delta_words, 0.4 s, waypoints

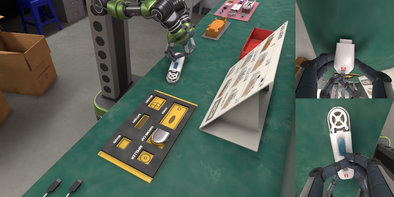R 128 544 892, 4 100 9, -95 1 32, 0, tips 0 2 132, 12 7 140, -12 8 141. L 155 566 964, -18 82 -55, 95 0 -32, 40, tips 0 28 143, 12 -28 146, -12 -31 146. Base. Camera 603, 0 66 75, 100 0 0

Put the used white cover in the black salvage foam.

R up 5 near 1 tipaway 0 open 40t500469514i500521507m500520506 L left 1 up 1 tipaway 1 close 15t500457476i500537484m500540484 B501500500
